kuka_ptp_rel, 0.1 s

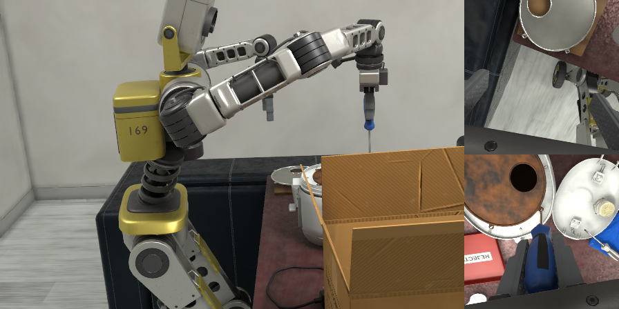R joints 116 3 -110 61 -58 86 67, 511 10 325, 1 4 -100, 25 97 4, 24. L joints 132 98 -120 128 93 -103 31, 287 390 241, 0 0 -100, 0 -100 0, 110. Torso joints 398. Base. Camera 97 -1621 817, 3 94 -33, 100 -6 -7

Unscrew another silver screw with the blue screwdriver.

R: PTP_REL {A1 -0.08, A2 -1.92, A3 -0.33, A4 -2.03, A5 -0.20, A6 1.42, A7 -0.87}
R: GRIP(0.0)
L: PTP_REL {A1 0.01, A2 -0.02, A3 0.02, A4 0.05, A5 0.02, A6 -0.02, A7 0.07}
